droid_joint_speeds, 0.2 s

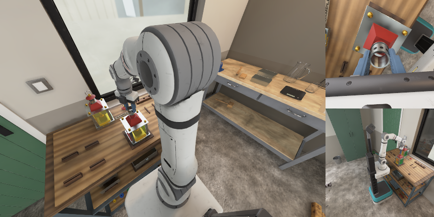R joints -2 2 116 0 61 58, 458 14 273, 0 0 -100, -83 -55 0, 36. Torso joints 532. Base. Camera -8 105 707, 60 -39 -70, -55 -83 0

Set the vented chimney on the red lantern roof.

[0.00, 0.03, 0.03, 0.00, -0.06, 0.00, 0.79, 0.000, 0.000, 0.000, 0.00]
